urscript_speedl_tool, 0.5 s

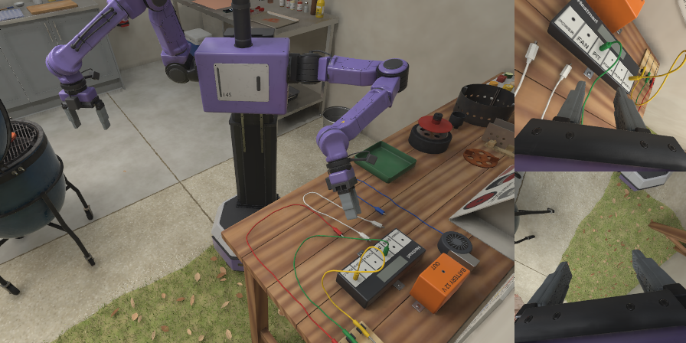R -566 547 892, 0 100 0, 99 0 -12, 94. L 248 677 597, 26 72 -64, -46 -49 -74, 45. Base. Camera 1644, -2 65 76, 100 3 0

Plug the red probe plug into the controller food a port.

speedl(in_tool([0.000, 0.000, 0.000, 0.00, 0.00, 0.00]), a=5) # right
rq_move(0) # right
speedl(in_tool([-0.065, -0.020, -0.005, 0.14, 0.25, 0.93]), a=5) # left
rq_move(112) # left
set_base([0.000, 0.000, 0.000])
